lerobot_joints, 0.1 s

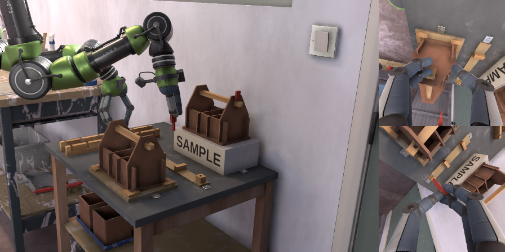R joints 30 3 116 -18 -109 -87, 462 -420 242, 40 20 -89, 51 76 40, 0, tips 0 -4 144, 12 11 147, -12 0 143. L joints -47 5 95 -18 -65 -118, 418 -162 152, -7 -36 -93, 99 7 -10, 36, tips 0 27 146, 12 -26 146, -12 -26 146. Torso joints 791. Base. Camera -183 -1322 553, 58 75 -30, 80 -60 3
{"right_j1.pos": 30.2, "right_j2.pos": 3.1, "right_j3.pos": 115.5, "right_j4.pos": -18.3, "right_j5.pos": -108.5, "right_j6.pos": -86.9, "right_grip.pos": 0, "right_thumb_x.pos": 0.0, "right_thumb_y.pos": -4.2, "right_thumb_z.pos": 143.5, "right_index_x.pos": 11.5, "right_index_y.pos": 10.6, "right_index_z.pos": 146.7, "right_middle_x.pos": -11.5, "right_middle_y.pos": 0.3, "right_middle_z.pos": 143.1, "left_j1.pos": -47.5, "left_j2.pos": 5.4, "left_j3.pos": 95.0, "left_j4.pos": -17.7, "left_j5.pos": -65.4, "left_j6.pos": -117.9, "left_grip.pos": 29, "left_thumb_x.pos": 0.0, "left_thumb_y.pos": 27.1, "left_thumb_z.pos": 145.6, "left_index_x.pos": 11.5, "left_index_y.pos": -26.0, "left_index_z.pos": 146.3, "left_middle_x.pos": -11.5, "left_middle_y.pos": -26.1, "left_middle_z.pos": 146.3, "t1.pos": 790.8, "forward.pos": 0.0, "left.pos": 0.0, "turn_left.pos": 0.0}

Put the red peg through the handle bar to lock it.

{"right_j1.pos": 32.6, "right_j2.pos": -4.0, "right_j3.pos": 123.8, "right_j4.pos": -18.0, "right_j5.pos": -109.3, "right_j6.pos": -89.7, "right_grip.pos": 0, "right_thumb_x.pos": 0.0, "right_thumb_y.pos": 16.4, "right_thumb_z.pos": 131.4, "right_index_x.pos": 11.5, "right_index_y.pos": -13.3, "right_index_z.pos": 133.8, "right_middle_x.pos": -11.5, "right_middle_y.pos": -10.9, "right_middle_z.pos": 136.9, "left_j1.pos": -47.4, "left_j2.pos": 5.5, "left_j3.pos": 94.8, "left_j4.pos": -17.7, "left_j5.pos": -65.3, "left_j6.pos": -117.9, "left_grip.pos": 28, "left_thumb_x.pos": 0.0, "left_thumb_y.pos": 27.0, "left_thumb_z.pos": 145.6, "left_index_x.pos": 11.5, "left_index_y.pos": -26.1, "left_index_z.pos": 146.2, "left_middle_x.pos": -11.5, "left_middle_y.pos": -26.2, "left_middle_z.pos": 146.3, "t1.pos": 790.8, "forward.pos": 0.0, "left.pos": 0.1, "turn_left.pos": 0.0}
